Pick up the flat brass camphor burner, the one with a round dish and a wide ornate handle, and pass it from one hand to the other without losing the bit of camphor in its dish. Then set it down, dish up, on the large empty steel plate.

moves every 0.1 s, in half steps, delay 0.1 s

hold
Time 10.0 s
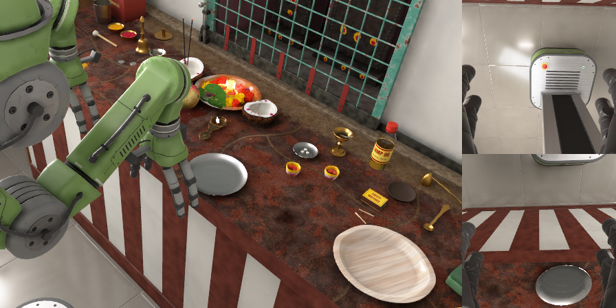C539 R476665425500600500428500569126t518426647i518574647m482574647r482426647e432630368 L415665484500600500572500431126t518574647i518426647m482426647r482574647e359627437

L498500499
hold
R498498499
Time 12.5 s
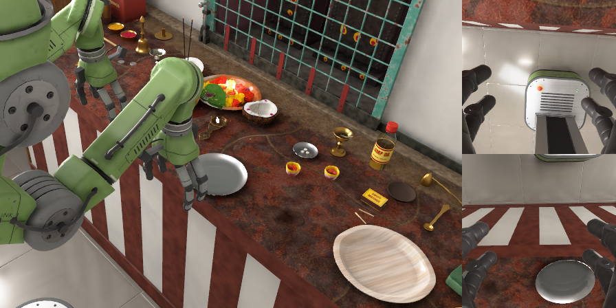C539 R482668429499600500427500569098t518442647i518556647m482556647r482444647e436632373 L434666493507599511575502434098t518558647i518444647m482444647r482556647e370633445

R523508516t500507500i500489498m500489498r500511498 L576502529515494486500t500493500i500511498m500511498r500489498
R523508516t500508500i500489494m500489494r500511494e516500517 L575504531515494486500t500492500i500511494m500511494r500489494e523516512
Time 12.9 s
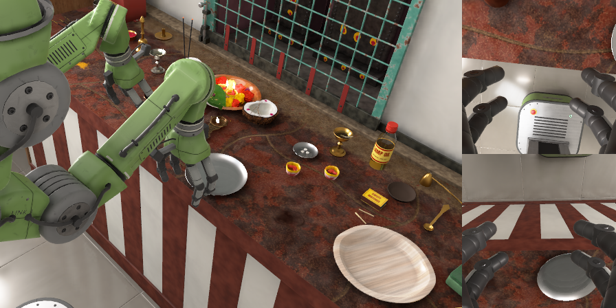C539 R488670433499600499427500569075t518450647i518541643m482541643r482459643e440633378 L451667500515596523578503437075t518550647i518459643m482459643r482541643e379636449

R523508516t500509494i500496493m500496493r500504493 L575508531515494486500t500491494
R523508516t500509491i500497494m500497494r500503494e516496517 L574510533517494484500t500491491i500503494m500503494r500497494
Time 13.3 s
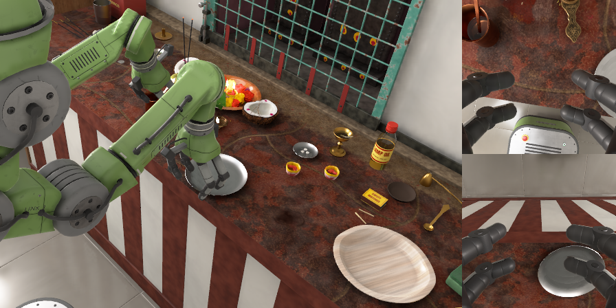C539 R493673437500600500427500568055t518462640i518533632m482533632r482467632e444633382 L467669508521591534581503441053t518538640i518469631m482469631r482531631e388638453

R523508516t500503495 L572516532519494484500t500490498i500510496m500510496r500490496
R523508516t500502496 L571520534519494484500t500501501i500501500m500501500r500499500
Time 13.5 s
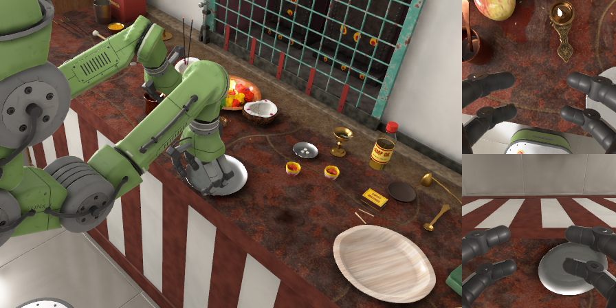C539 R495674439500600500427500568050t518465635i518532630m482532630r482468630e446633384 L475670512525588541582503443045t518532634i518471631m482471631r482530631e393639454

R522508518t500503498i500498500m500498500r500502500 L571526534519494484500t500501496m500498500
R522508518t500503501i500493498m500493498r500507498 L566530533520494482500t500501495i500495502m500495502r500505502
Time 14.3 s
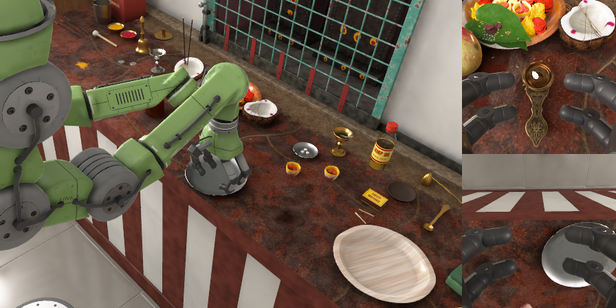C539 R505678447500600500427500568047t518468631i518532631m482532631r482468631e454635392 L500686527536567565588500452044t518530631i518470631m482470631r482530631e406642457

R500498500 L497508501
L496500500501500498500
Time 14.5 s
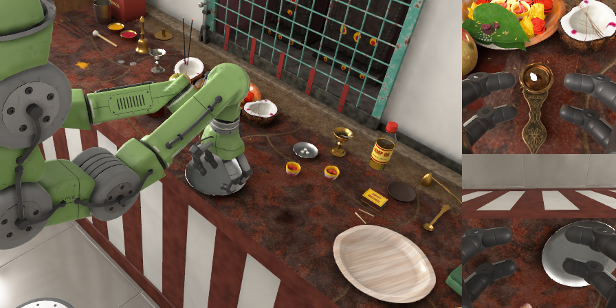C539 R505678447500600500427500568048t518468631i518532631m482532631r482468631e454635393 L501688527537565567588500452044t518530631i518470631m482470631r482530631e406643457

hold
L498498499
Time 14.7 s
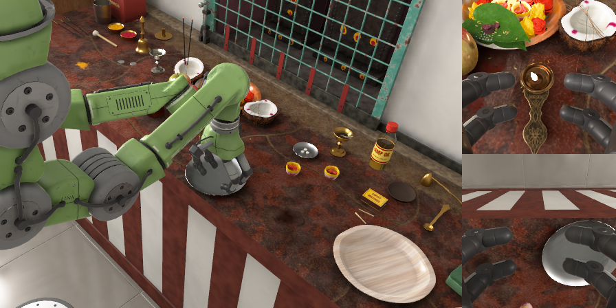C539 R505678447500600500427500568048t518468631i518532631m482532631r482468631e454635393 L501688527537564567588500452044t518530631i518470631m482470631r482530631e406643457

hold
hold
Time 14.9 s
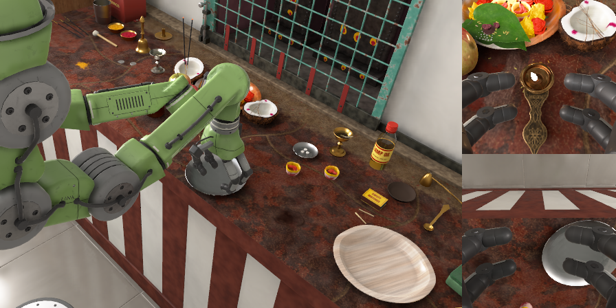C539 R505678447500600500427500568048t518468631i518532631m482532631r482468631e454635393 L501688527537564567588500452044t518530631i518470631m482470631r482530631e406643457

hold
R497496498 L496496500
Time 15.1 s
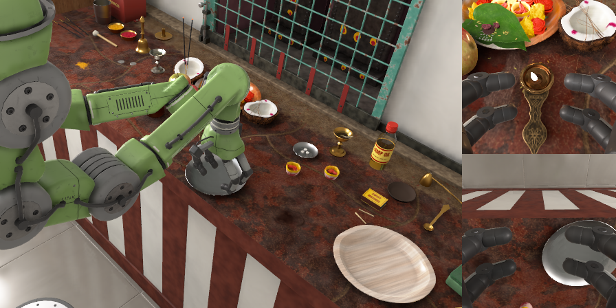C539 R506678447500600500427500568048t518468631i518532631m482532631r482468631e454635393 L501688527537564567588500452044t518530631i518470631m482470631r482530631e406643457

hold
hold
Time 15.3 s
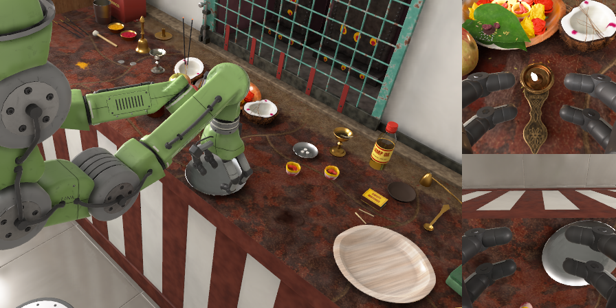C539 R505678447500600500427500568048t518468631i518532631m482532631r482468631e454635392 L500688527537564567588500452044t518530631i518470631m482470631r482530631e406643457

hold
R497500501 L497512501t500494500i500505500m500505500r500495500
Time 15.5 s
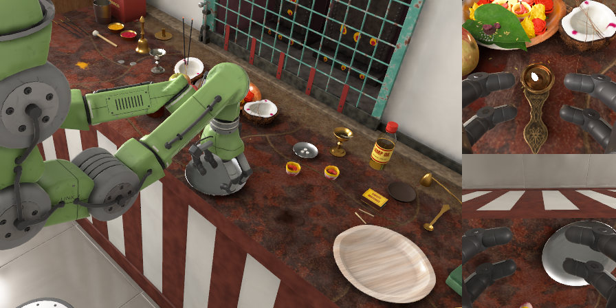C539 R505678447500600500427500568048t518468631i518532631m482532631r482468631e454635392 L500688527537564567588500452044t518530631i518470631m482470631r482530631e405643457

L497526501t500496499i500504499m500504499r500496499
L497536501500502500500t500497500i500502500m500502500r500498500
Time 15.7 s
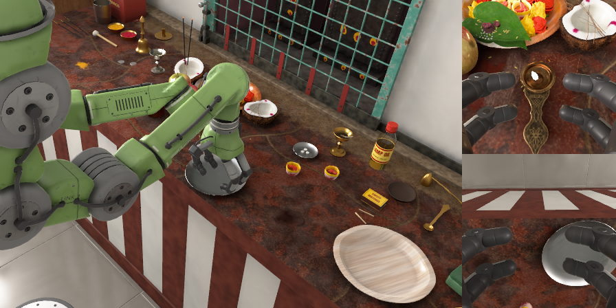C539 R505678447500600500427500568048t518468631i518532631m482532631r482468631e454635392 L500690527537564567588500452039t518528631i518472631m482472631r482528631e406643457

R498498499 L497540501i500502499m500502499r500498499
L497536501t500497499i500506498m500506498r500494498
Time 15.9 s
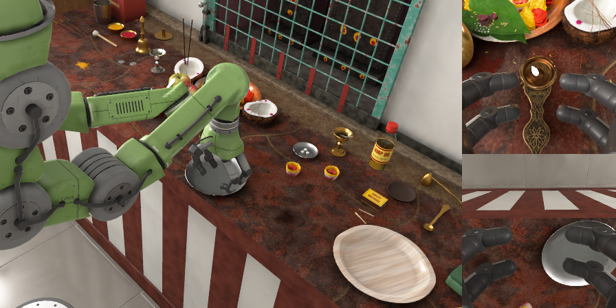C539 R505678447500600500427500568048t518468631i518532631m482532631r482468631e454635393 L500694527537565567587500451036t518526630i518474630m482474630r482526630e406644457

L498530499t500501500i500501500m500501500r500499500
L497522498t500498499i500505499m500505499r500495499
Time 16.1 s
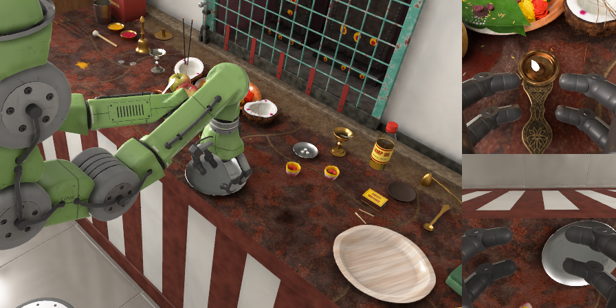C539 R505678447500600500427500568048t518468631i518532631m482532631r482468631e454635392 L500698528537564567587500451032t518525630i518476629m482476629r482524629e406644457

L498512499t500500501i500499501m500499501r500501501
Li500499501m500499501r500501501
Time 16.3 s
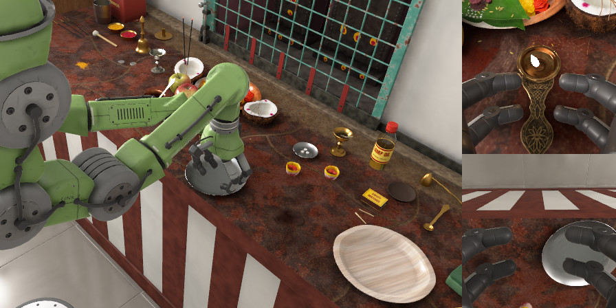C539 R505678447500600500427500568048t518468631i518532631m482532631r482468631e454635392 L500700527537564567587500451032t518525630i518477629m482477629r482523629e406644457

hold
hold
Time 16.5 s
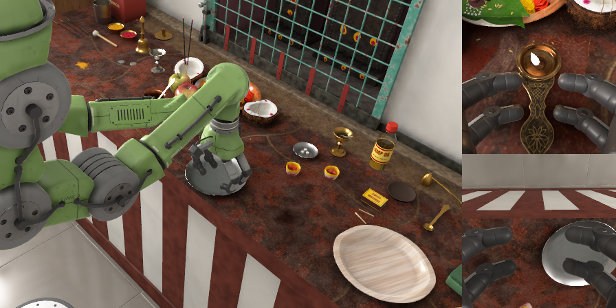C539 R505678447500600500427500568048t518468631i518532631m482532631r482468631e454635392 L500701528537564567587500451032t518525631i518477630m482476630r482524630e407644457

Lt500494500i500505500m500505500r500495500
Lt500489500i500510500m500510500r500490500
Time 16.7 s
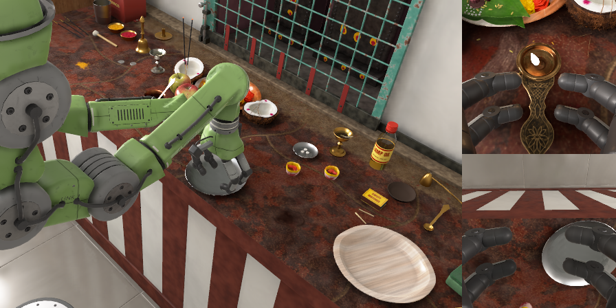C539 R505678447500600500427500568048t518468631i518532631m482532631r482468631e454635392 L500701528537564567587500451033t518525631i518476630m482476630r482524630e407644457

Lt500498499i500503499m500503499r500497499
Lt500501500i500501500m500501500r500499500
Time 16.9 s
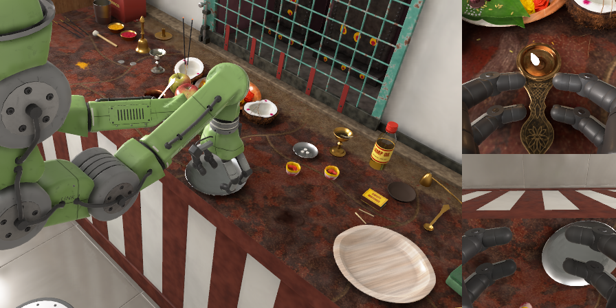C539 R505678447500600500427500568048t518468631i518532631m482532631r482468631e454635392 L500701528537564567587500451020t518518631i518482631m482482631r482518631e407644457

Lt500499500i500504500m500504500r500496500
Lt500497501i500504501m500504501r500496501
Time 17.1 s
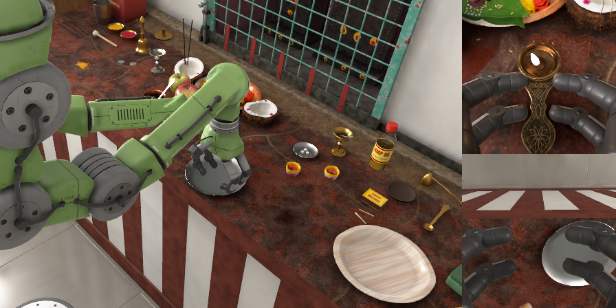C539 R505678447500600500427500568048t518468631i518532631m482532631r482468631e454635392 L500701528537564567587500451023t518520631i518481630m482481630r482519630e407644457

Lt500496500i500504500m500505500r500495500
Lt500500499i500501499m500502499r500498499
